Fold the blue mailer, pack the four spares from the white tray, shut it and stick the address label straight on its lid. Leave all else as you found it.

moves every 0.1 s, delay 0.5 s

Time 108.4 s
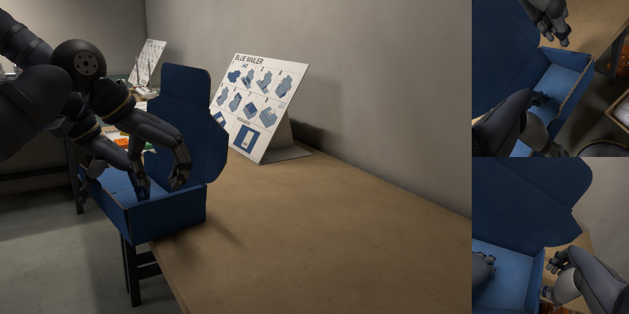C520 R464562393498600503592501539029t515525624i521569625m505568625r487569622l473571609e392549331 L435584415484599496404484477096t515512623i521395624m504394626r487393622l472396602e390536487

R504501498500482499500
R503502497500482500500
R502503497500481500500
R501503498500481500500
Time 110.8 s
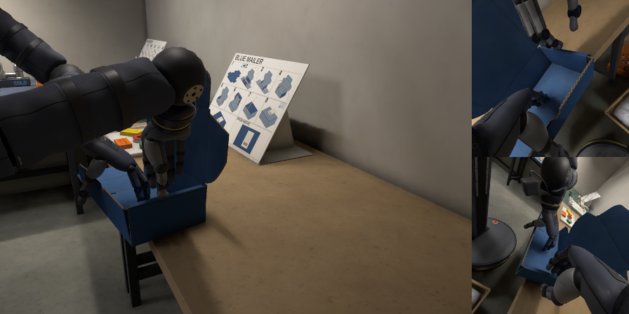C520 R464563389500600500454500589029t515525624i521569625m505568625r487569622l473571609e420527320 L435584415484599496404484477096t515512623i521395624m504393625r487393622l472396602e390536487

hold
hold
R504503500
hold
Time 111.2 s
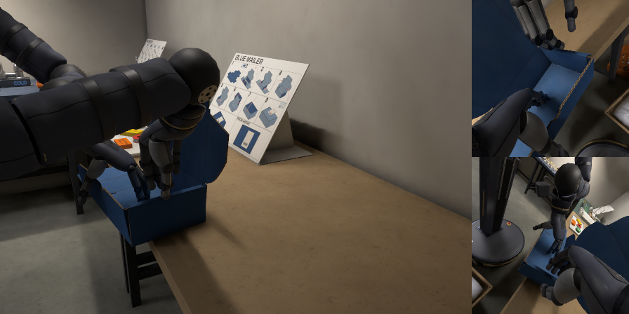C520 R465564389500600500444500583029t515525624i521569625m505568625r487569622l473571609e423527322 L435584415484599496404484477096t515512623i521395624m504393625r487393622l472396602e390536487

hold
hold
hold
Lm504489500
hold
hold
hold
hold
hold
Lm503488498
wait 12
R503509499
R503515497500501501500
R504516497
R504514497
R505516496m499501501
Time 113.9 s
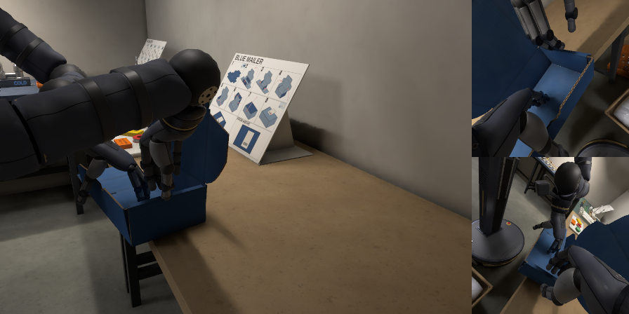C520 R465564389500600500444500583029t515525624i521569625m505568625r487569622l473571609e423527322 L435584415484599496404484477096t515512623i521395624m504393625r487393622l472396602e390536487

R506520495499500500500i500500501
R506521495m499502502 Lm502491499
Rm499503503
Lm502493500
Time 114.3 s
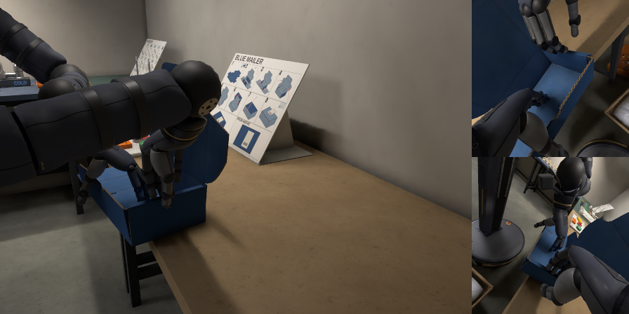C520 R465568389500600501444499583028t515525624i521569625m505567624r487569622l473571609e422528323 L434584415484599496404484477096t515512623i521395624m504393625r487393622l472396602e390536487

R506518495 Lm502493500
R504507497i501500502m499504504 Lm502494500
R504498501 Lm501494500
R510497506i501499501
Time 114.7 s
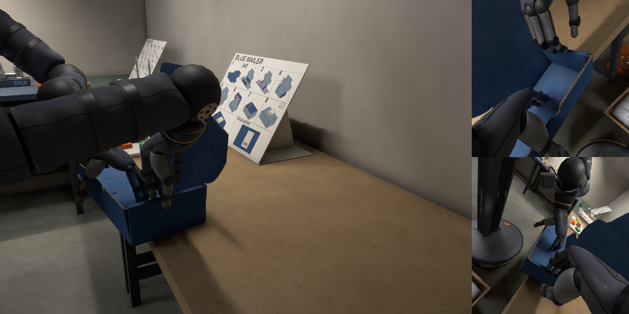C520 R465568389500600503444497583028t515525624i521569624m504567623r487569622l473571609e422529323 L434584415484599496404484477096t515512623i521395624m505391625r487393622l472396602e390536487

R515500510 Lm502492500
R512507507i499500499m500500499
R507512501
R505517496
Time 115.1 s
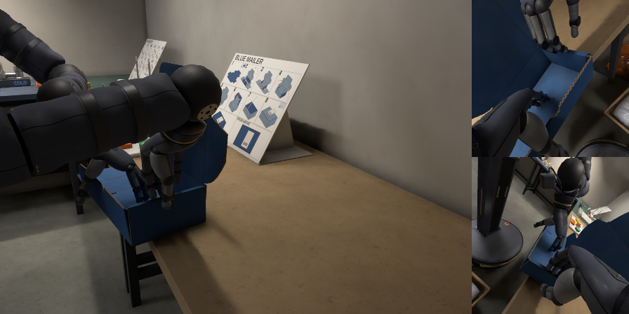C520 R465568389499600502444498583029t515525624i521569626m504568625r487569622l473571609e422528322 L434584415484599496404484477096t515512623i521395624m504393625r487393622l472396602e390536487

R506520494m500500502
R506520494 Lm502493501
Lm502494501
Rm500499503 Lm501495501
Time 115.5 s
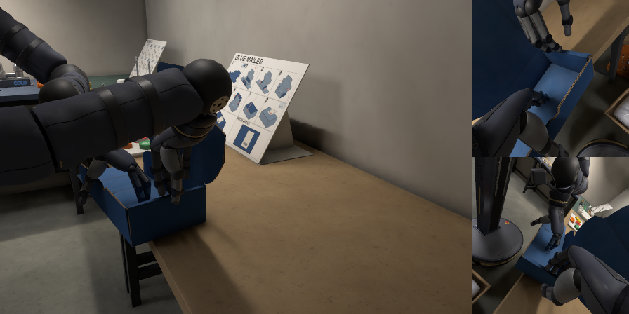C520 R469568392500600501444499583029t515525624i521568626m504569625r487569622l473571609e425529326 L435584415484599496404484477096t515512623i521395624m504394625r487393622l472396602e390536487

R506518495
R504511497m500498503 Lm501496500
R503502498m500498504
R503494499
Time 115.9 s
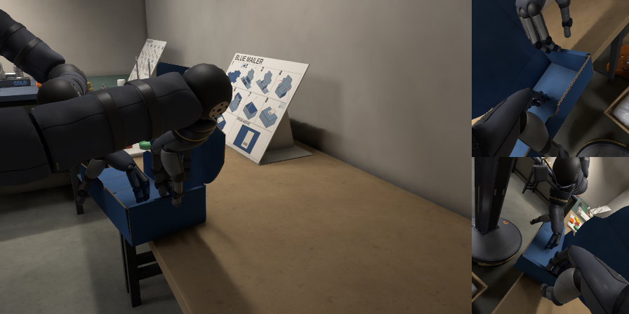C520 R469568392500600503444497583029t515525624i521569625m504570624r487569622l473571609e425529326 L434584415484599496404484477096t515512623i521395624m505391625r487393622l472396602e390536487

R502488500 Lm502495501
R501489501m500499499
Rm500500498 Lm502493501
hold
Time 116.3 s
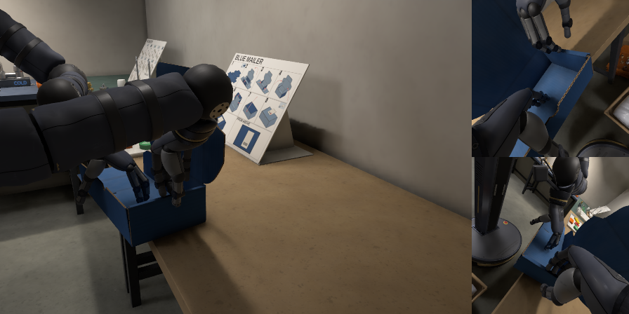C520 R469568392500600502444498583029t515525624i521569625m504569625r487569622l473571609e425529326 L434584415484599496404484477096t515512623i521395624m504393625r487393622l472396602e390536487

Rm500501499 Lm502493500
hold
Lm502492500
hold
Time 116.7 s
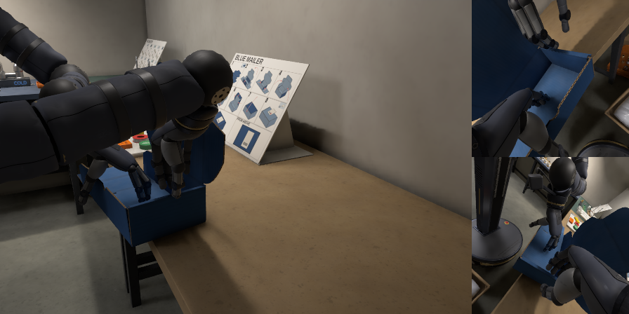C520 R469564392500600500444500583028t515525624i521569626m504568627r487569622l473571609e426528325 L435584415484599496404484477096t515512623i521395624m504395625r487393622l472396602e390536487

hold
hold
Lm503492500
hold
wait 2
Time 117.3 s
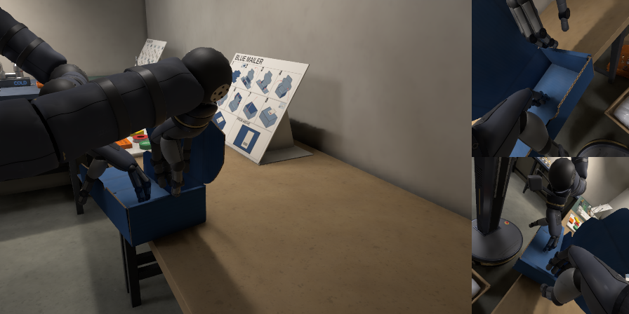C520 R469564392500600500444500583029t515525624i521569626m504569626r487569622l473571609e426528325 L435584415484599496404484477096t515512623i521395624m504394625r487393622l472396602e390536487

Lm503491500
hold
hold
hold
hold
hold
hold
hold
hold
hold
Lm503490500
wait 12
Lm502490500
hold
hold
hold
Lm503489499
R502503500 L500511502
R502510500 L501505501
R503516499 L501498502
R503516499 L500495505
R501512499 L498494510m500499499e501496512
R500509499 L495496514m498506500
L496499515m498509500
R501508498m499504503 L501501513500502500500
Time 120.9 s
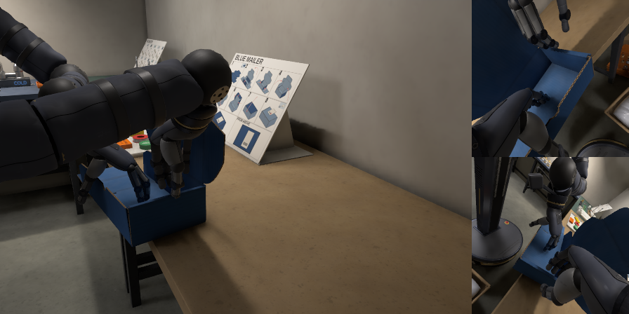C520 R469566392500600500444500583029t515525624i521569626m504569626r487569622l473571609e425529326 L435583415483598496404482477096t515512623i521395624m505389626r487393622l472396602e390536487

Rm499505504 L506500509500504500500m499504500
Rm499506505 L509500507500505501500
Rm500507505 L510501507500505501500
L509501509500506500500
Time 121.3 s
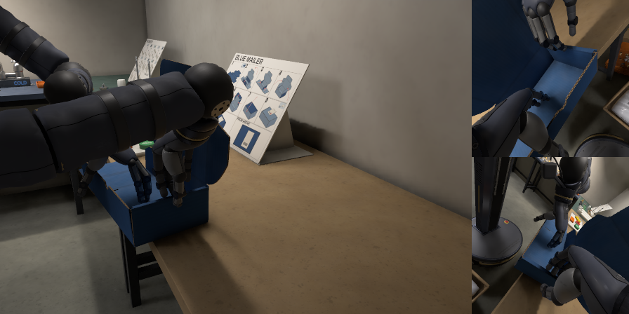C520 R469568392500600501444499583027t515525624i521569626m504565623r487569622l473571609e425529326 L433581420480598495405479478096t515512623i521395624m506388625r487393622l472396602e389535493

Rm500508505 L508501508500507500500
hold
Rm499509506 L503501501
Rm499510506 Lt499499500
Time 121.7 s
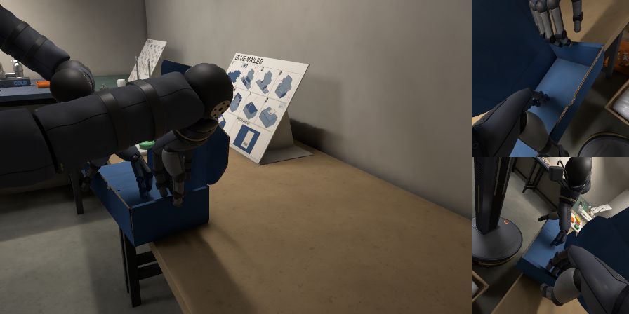C520 R469568392500600502444499583027t515525624i521569626m504566623r487569622l473571609e425529326 L435581423479598496404479483096t515513623i521395624m504393625r487393622l472396602e389533497

hold
Rm500511505 Lt499498500
Lt499498500
Rm500512505 L502501500t499498500
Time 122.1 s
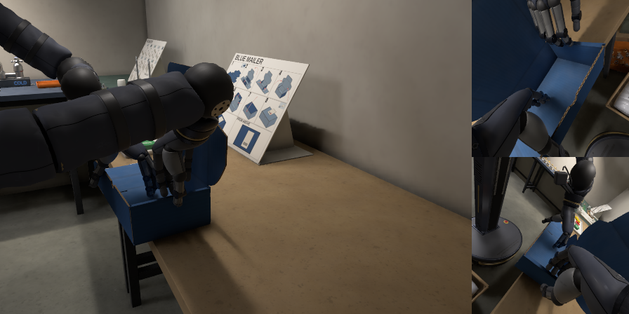C520 R469568392500600502444499583028t515525624i521569626m504566624r487569622l473571609e425529326 L437581426479598498403479490096t516513623i521395624m504393625r487393622l472396602e390532499

L503502500t499498500
Rm499513505 Lt500497501
Rm499513505
Rm499514505
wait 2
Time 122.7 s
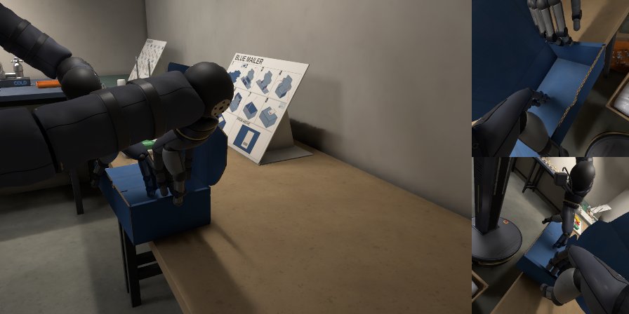C520 R469568392500600502444499583028t515525624i521569626m504566625r487569622l473571609e425529326 L437581426479598498403479490096t515511623i521395624m504393625r487393622l472396602e390532499

Rm499514505
hold
Rm499515505
hold
hold
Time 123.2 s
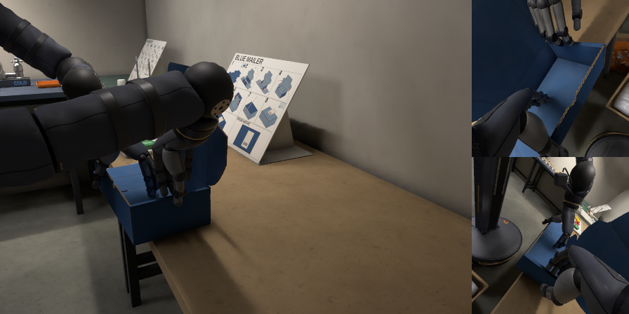C520 R469568391500600502445499583028t515525624i521569626m504568625r487569622l473571609e425529326 L437581426479598498403479490096t515509623i521395624m504393625r487393622l472396602e390532499

Rm500515505
hold
hold
Rm499516505
hold
Lt500499500
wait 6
Rm499516506
hold
hold
Rm499517505
hold
hold
hold
hold
hold
R501505500498502501500t500491500i500508500m499527503r500509500l500509500 L497481500500502500500
R502499500498505501500t500483501i500517500m500533502r500513500l500517500 L493463499500504500500e509486507
R502493500499506500500m500530499r500514500 L489463503500509499500t500502500
R500486502499506499500t500490500m501499497r500510500 L486472507500514499500t500504500
R490490517499506500500m500488498r500505500 L484477510500516499500
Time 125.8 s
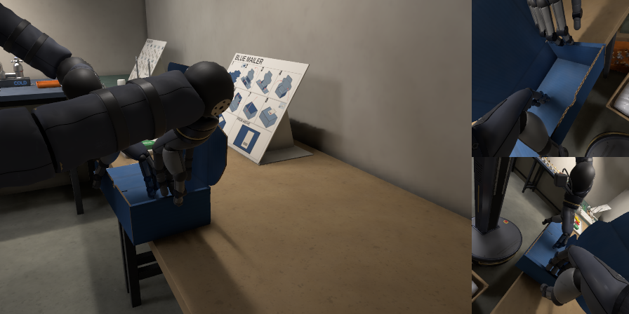C520 R470568391500600502445499583029t515525624i521569626m504568625r487569622l473571609e425529326 L437581426479598498403479490096t515509623i521395624m504393625r487393622l472396602e390532499

R482496533500505500500m500486499e498513511 L484480513500517498500
R478504541500505500500 L484486523499515497500
R479511541500505500500 L483491534499513496500
R482523534500504500500 L483498543498509495500
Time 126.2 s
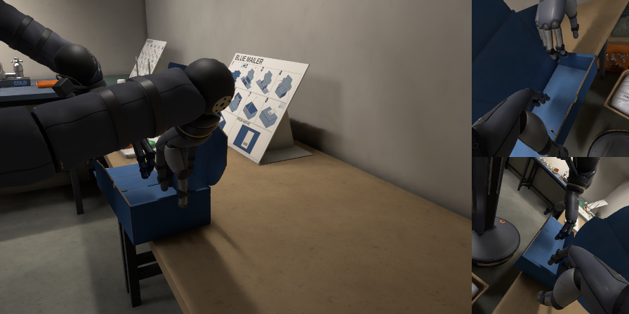C520 R470565391500600500451499587068t515509625i521585626m504600627r487584622l473588609e425528324 L433568427481598500402481503096t515511623i521395624m504393625r487393622l472396602e392527504

R485534525500504500500 L484503546498505495500e460492549
R490538514 L485506547498503495500e455491547
R495536507 L486506547498503494500e450489544
R498530503 L485507547498503494500e445487540
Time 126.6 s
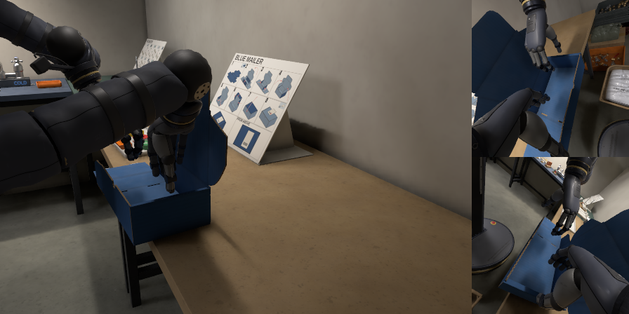C520 R462566407500600500458500591063t515508624i521586626m504586626r487586622l473588609e424534330 L426561437486599504404485524096t515512623i521395624m504393625r487393622l472396602e386523518

R500522500 L486506544499503495500
R500517500 L491504528499502497500
R500513500
R500513498 L501501500
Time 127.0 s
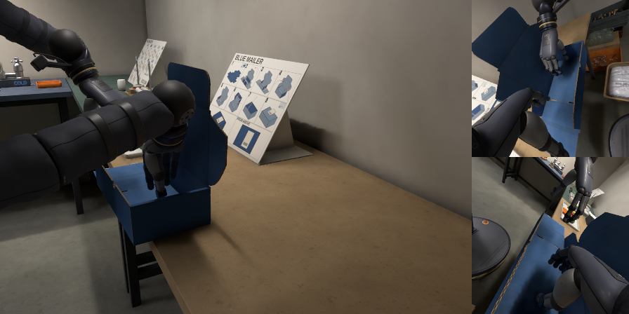C520 R457581414499600500461500592063t515508624i521586626m504586626r487586622l473588609e419541334 L420563457495600501405495531096t515512623i521395624m504393625r487393622l472396602e367520538

Rt500502500
Rm500502500
hold
Rt499502501i500501500m500503501
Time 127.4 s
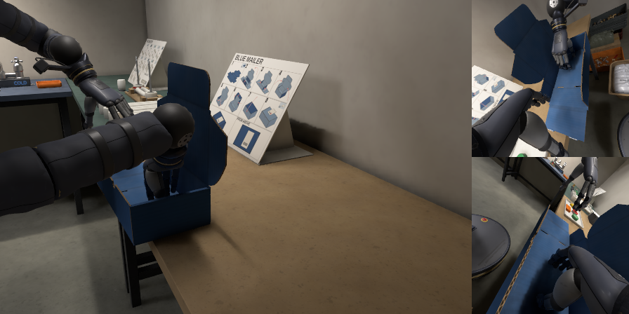C520 R457586415500600501462499592063t515506624i521584625m504584625r487586622l473588609e418542336 L415564469501600500406501534096t515512623i521395624m504393625r487393622l472396602e352515547

Rt499503501
L503500500
L504499500
Rt499503500
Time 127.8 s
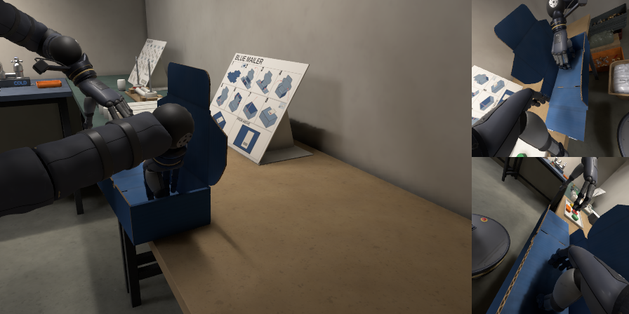C520 R457586415500600501461499592063t515507624i521585625m504584625r487586622l473588609e418542335 L416564469500600500406500534096t515512623i521395624m504393625r487393622l472396602e352515547

Rm499503501
Rm499504501 L502501500
hold
Rt499504500 Lt505497501i501498499
Lt533476502i502487494m500493499r500497499l500499500
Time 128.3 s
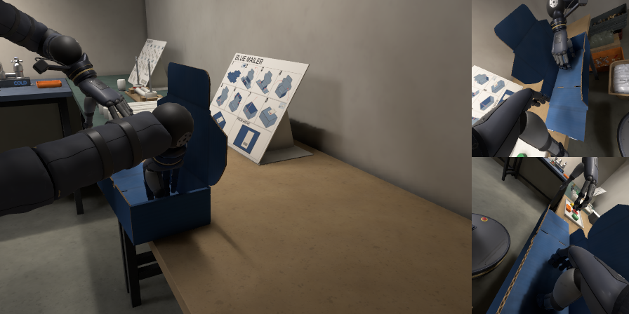C520 R457586415500600500462500592063t515507625i521585625m504585625r487586622l473588609e418542335 L416564469500600500406500534096t515512623i521395624m504393625r487393622l472396602e352515547

Ri501501501 Lt556446489i503478488m500478495r499488496l498496498
Lt553420469i504471481m500465487r497473486l494491494
Rm499504502 Lt517411453i504475480m500465481r496469480l491486488
Lt488434461i503485486m500481487r496480485l491485485
Lt478464479i501493492m500490491r498491492l494491490
Lt484486493i501496495m500494494r499494494l497495494
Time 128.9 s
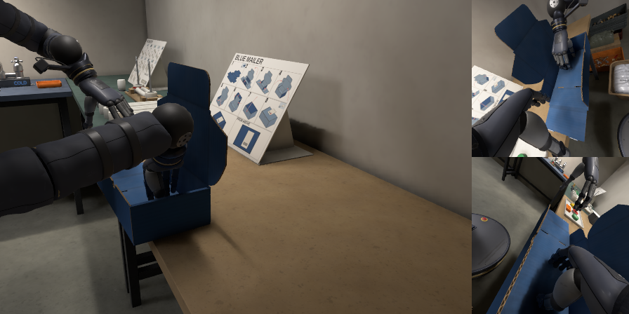C520 R457586415500600501461500592063t515507624i521586625m504585625r487586622l473588609e418542335 L416564469500600500406500534096t535501625i522387621m504389624r487391621l471395602e352515547

Lt492495498
R500514499t498504501 L502501501l499498497
Re495500503 L502502501t498499500l499498497e499498499
Re494496504 Lr500499499e498495498
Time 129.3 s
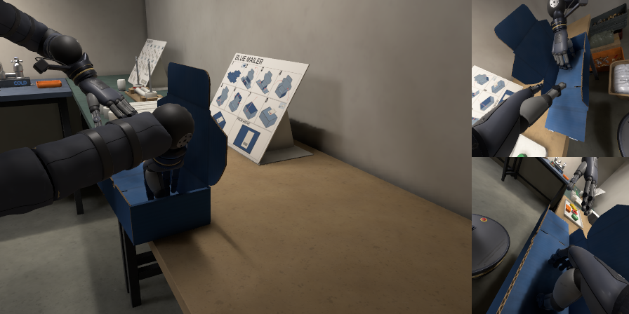C520 R457586414500600501462499592063t515508624i521586626m504585625r487586622l473588609e418542335 L416564469500600500406500534034t567405579i526360602m504352607r483360603l462381590e352515547

R500515499i500501499m500504501e493492504 Le497492497
Rt499504499m500501500e493490504 Lt501500499r500499499e497491497
Rt500509500i500497500m500498500e493489505 Lr500499499e497490497
R500514498500500501500t500515499i500494500m500496500e493488505 Lt499500500e497490496
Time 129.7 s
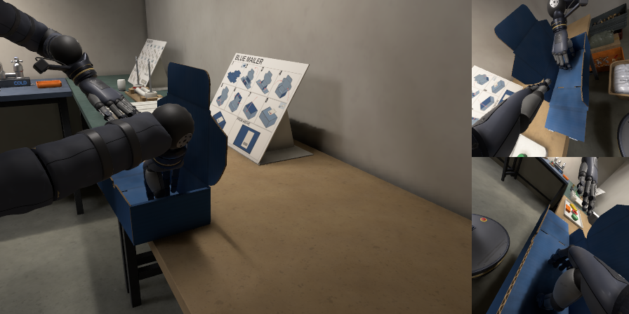C520 R457586415500600501462499592063t515508625i521585626m504585625r487586622l473588609e418542336 L416564469500600500406500534029t556397575i527359600m504347602r482355598l461379588e352515547

Rt500513499m500498500e494488505 L502501500t499500500e496490496
Rt500509500i499496500e494490505 Le497491497
Rt500507500i499497500m500499500e495493505 L502500500e498493498
R500513498t500504500 Le499496498
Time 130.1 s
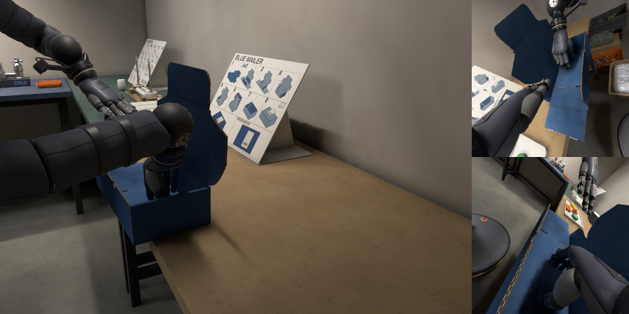C520 R457586415501600500462500592063t515507624i521585625m504585625r487586622l473588609e416537337 L416564469500600500406500534029t556396574i527359600m504347602r482354597l460379588e351511546

Rt500503500i499498500
Rt500502500i500499500m500501500
Rm500501501
hold
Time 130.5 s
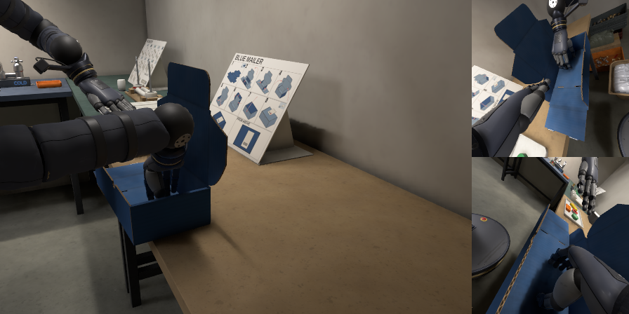C520 R457586415500600500462500592061t516509624i522585625m504584625r487586622l473588609e415532339 L416564469500600500406500534029t555396574i527359600m504347602r482353596l460379588e349507545

Rt499501501
Ri499500501m500502501 L501504503l500498497
L499517517
L498530531
L499536538
L504535536500499501500
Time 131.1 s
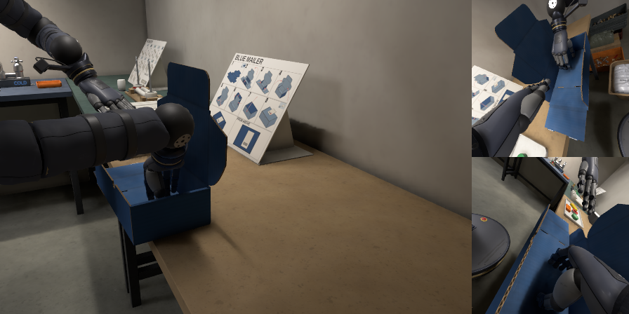C520 R457586415500600501462500592061t516508624i522585625m504584625r487586622l473588609e415531339 L416564469500600500406500534029t555396574i527359600m504347602r482353596l460379588e349507545

L518530530501500502500e506495502
L533524523501501502500
L544518514501502502500
L544516504501502502500
